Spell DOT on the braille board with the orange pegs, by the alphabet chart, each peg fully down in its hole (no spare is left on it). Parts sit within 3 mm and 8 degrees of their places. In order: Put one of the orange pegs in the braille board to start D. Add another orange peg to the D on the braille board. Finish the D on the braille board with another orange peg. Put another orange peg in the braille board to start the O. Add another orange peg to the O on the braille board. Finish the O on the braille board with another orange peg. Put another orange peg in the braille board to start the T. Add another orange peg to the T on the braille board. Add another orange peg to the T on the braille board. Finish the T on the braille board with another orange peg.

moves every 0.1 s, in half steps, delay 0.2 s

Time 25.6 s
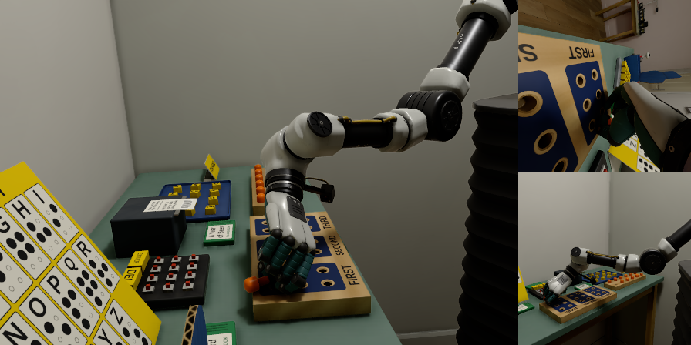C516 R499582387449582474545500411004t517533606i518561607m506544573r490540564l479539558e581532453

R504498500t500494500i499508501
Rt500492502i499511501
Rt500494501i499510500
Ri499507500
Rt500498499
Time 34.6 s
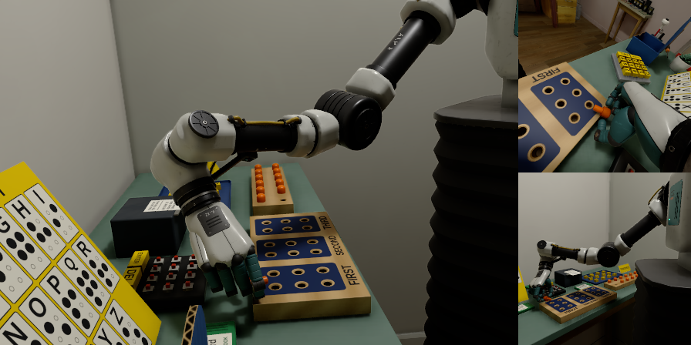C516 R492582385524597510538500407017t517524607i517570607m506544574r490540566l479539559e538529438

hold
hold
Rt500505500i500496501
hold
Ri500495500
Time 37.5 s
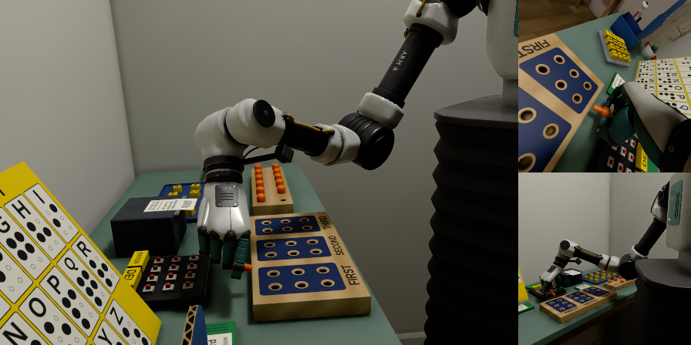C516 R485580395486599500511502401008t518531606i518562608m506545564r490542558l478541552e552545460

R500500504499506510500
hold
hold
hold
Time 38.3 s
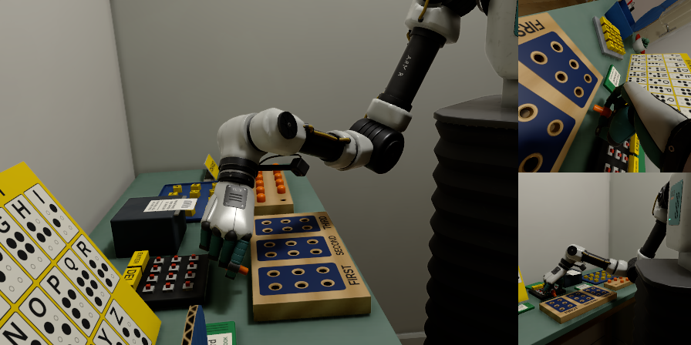C516 R483582397474596499503500400008t518531606i518562608m506545565r490542558l478541552e558548464

R508508499t499500500m500500502l500500502
R510500501i500497499
R510492501500500498500m500500502r500500501l501499501
R510488501500500496500
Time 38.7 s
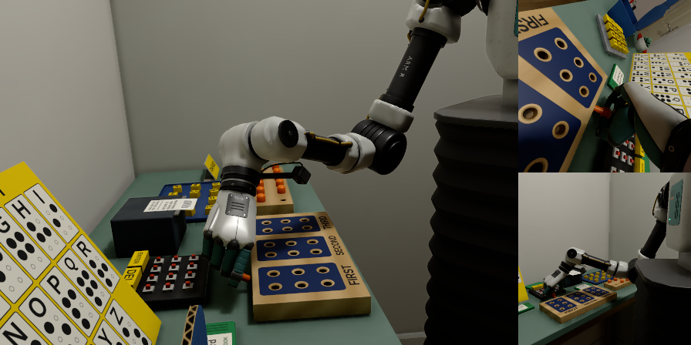C516 R484585397474596499503500400008t517529606i518561608m506544567r490542559l478541554e559549464

R508484499501500492500
R510484499501500490500r500500501l500500501
R510484499501500488500
R512488499501500486500
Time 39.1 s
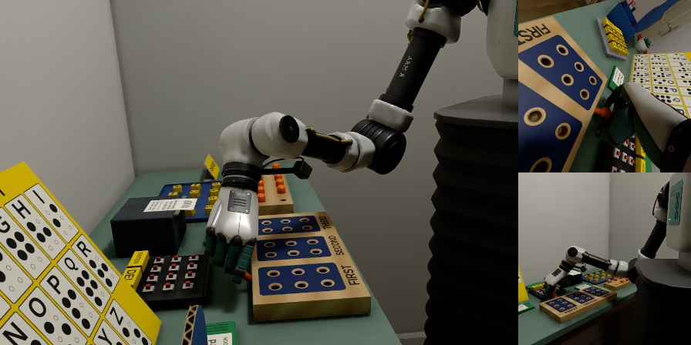C516 R486583398478597500503500400008t517529607i518562608m506544568r490541560l479540555e559549464

R512488499501500486500m500500501
R514490501501500486500
R514490501499500488500
R514490501499500488500
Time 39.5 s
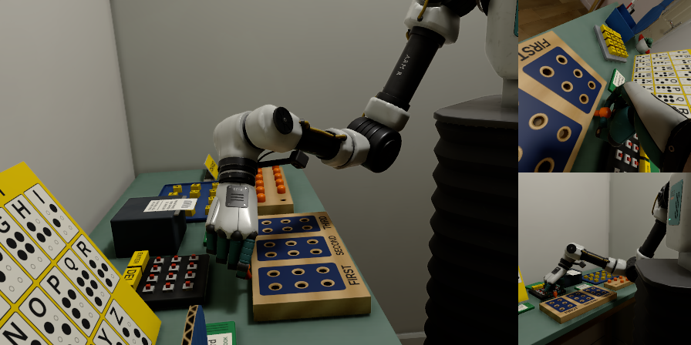C516 R488581397487599500503500400008t517529607i518562608m506544569r490541561l478540556e556548464

R510492499501500488500
R506490499501500488500
R502486500501500490500
R502480500499500494500
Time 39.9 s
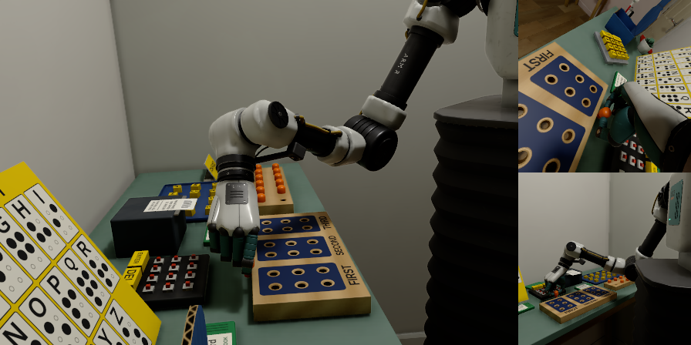C516 R490580398495600500503500400008t517529607i518562608m506544569r490541561l478540556e554547464

R502484500500500496500
hold
hold
hold
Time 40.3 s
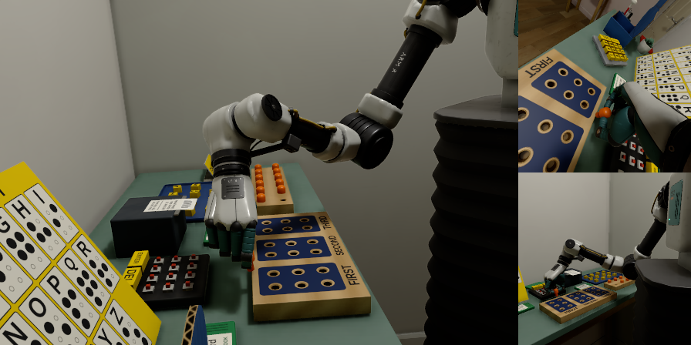C516 R490578398500600500503500400008t517529607i518562608m506544569r490541561l478540556e552545464

R502490500t501503499i501496498m500500499l501500499
R502482500m500500498r500500498l501500498
R502470498t501504498i501495498m500500497l500501498
R506464496500500502500r500501497l500501498
R517466485501498506500m500501498
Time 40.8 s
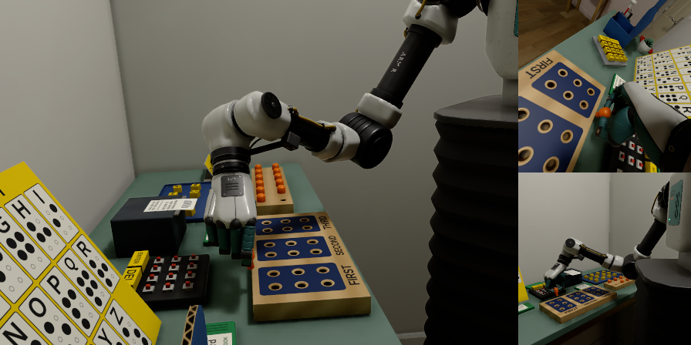C516 R490576398500600500503500400008t517530607i518561608m506544568r490541561l479540555e551545464

R532474469499494510500
R546486456499492512500
R550496452499492512500
R541504462499494514500
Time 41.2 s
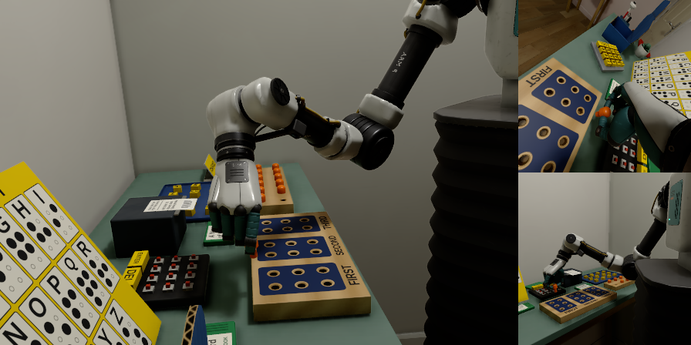C516 R493571395496600500505500400008t518530607i518562608m506545565r490542558l478541553e553546461

R524508478499494512500
R511506493501496508500
R504502498
hold
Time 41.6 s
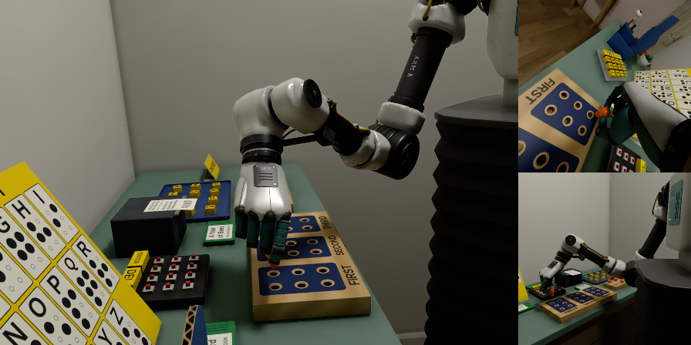C516 R500571387487599499509500400008t518530607i518562608m506545565r490542558l478541553e562549453

hold
hold
hold
hold
R504498498
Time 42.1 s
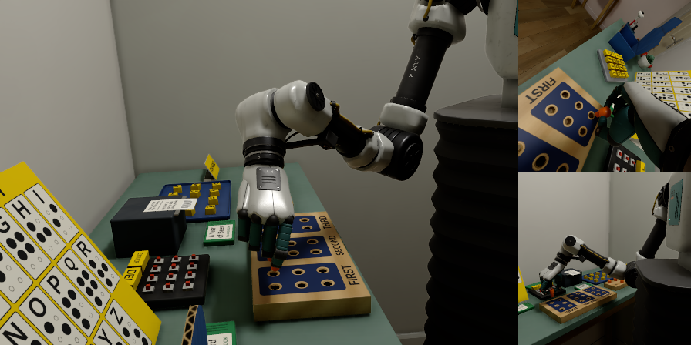C516 R500572387486599499510500401008t518530607i518562608m506545565r490542558l478541553e563550452

hold
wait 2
R500506498
R500518498
R500524498
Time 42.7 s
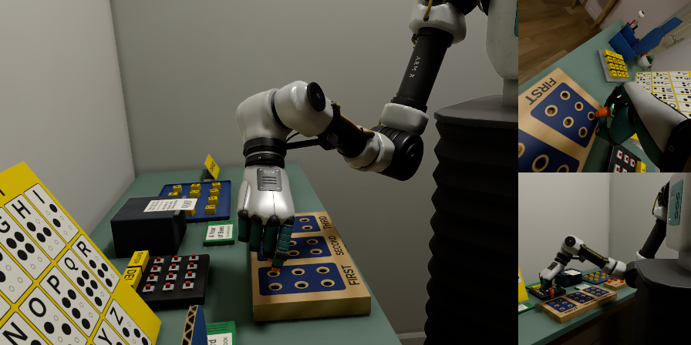C516 R500572387486599499510500401008t518530607i518562608m506545565r490542558l478541553e563550452

R502524498
R502522498
R504518500
R502510500
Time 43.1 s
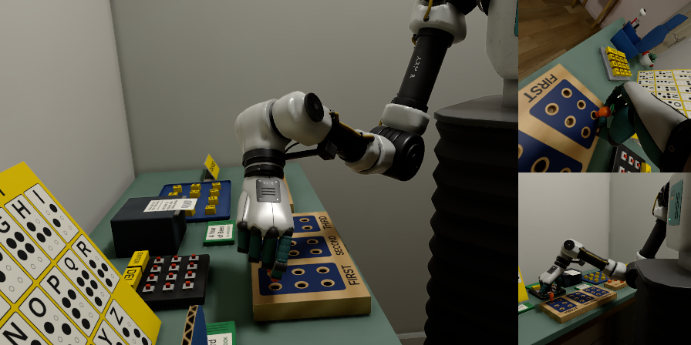C516 R500577386486599499510500401008t518530607i518562608m506545565r490542558l478541553e564550452

R502502500
hold
hold
R502504502
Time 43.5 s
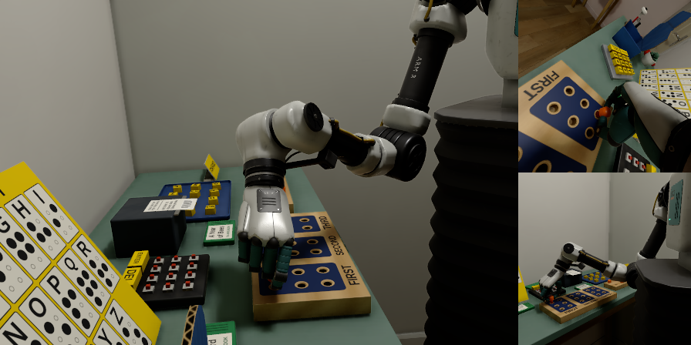C516 R500580386486599499510500401008t518531607i518562608m506545565r490542558l478541553e565550453

R504512502
R504516502
R504512500
R502506500
hold
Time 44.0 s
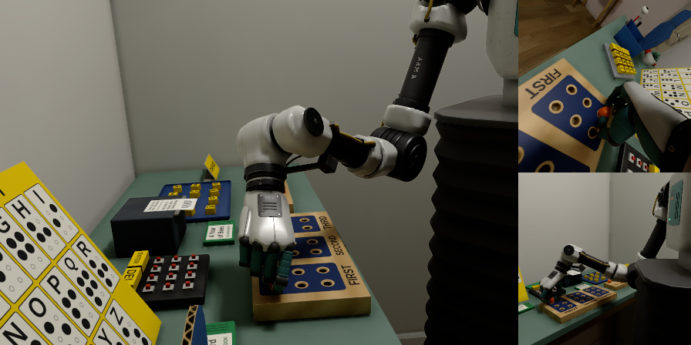C516 R500582387486599499510500401008t518531607i518562608m506545565r490542558l478541553e566551453

hold
Rt500502499i501496498
R502496500t500501500i500498500
R502494500t500499500i500501500
R502492500t500497500i500503500
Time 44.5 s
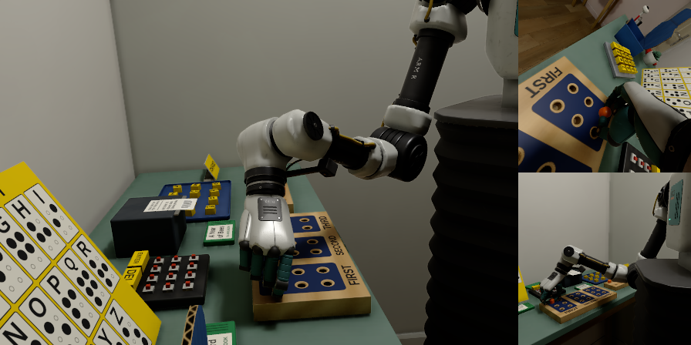C516 R500583387486599499510500401008t518531607i518562608m506545565r490542558l478541553e566551453

R502488500t500495500i500505500
R502482500t499494500i499506499m500499504r500498503l500499502
R502468500t499498499i499504499m500500506r500499505l500499504
R502454502m500500506
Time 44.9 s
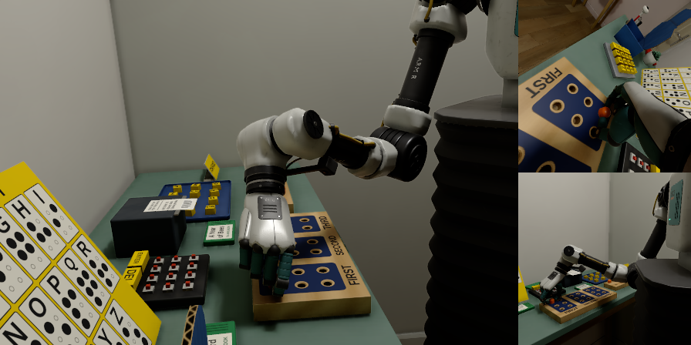C516 R500582387486599499510500401013t518527607i518565608m506545565r490542558l478541553e566551453

R497448512500502500500m500500505r500500503l500500503
R492452527500506498500m500499503r500500502
R482462552499512494500r500500502l500500502
R474474574499516492500i500499500m500500501r500500502
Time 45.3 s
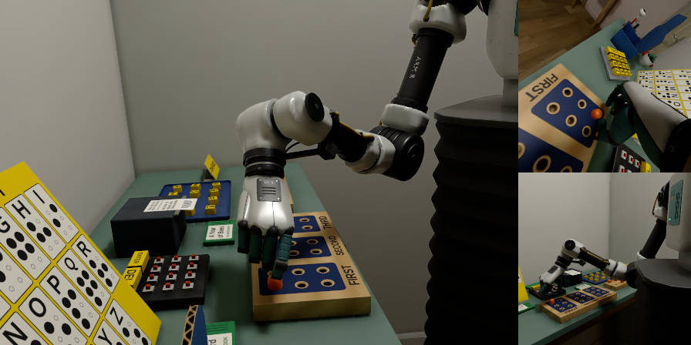C516 R500575388486599499510500400017t517525606i517569607m506544572r490541563l478540557e564550454

R469484589499518492500
R468492593499518492500r500499501l501499501
R468496593499518492500
R468496591499518492500
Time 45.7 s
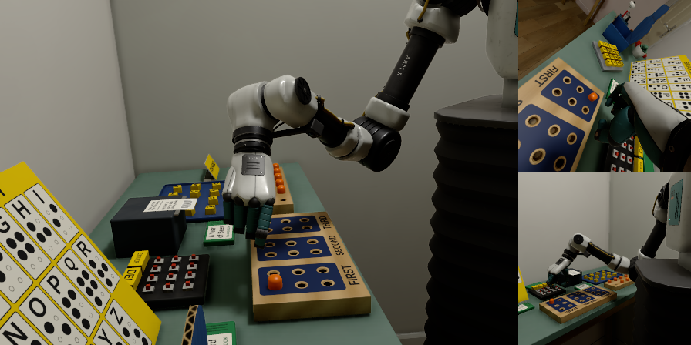C516 R495569401490600500500500400016t517525606i517568607m506544574r490541565l478540559e556547470

R473496579499518492500
R477496564499518492500
R484498544499514494500
R490498527500510496500
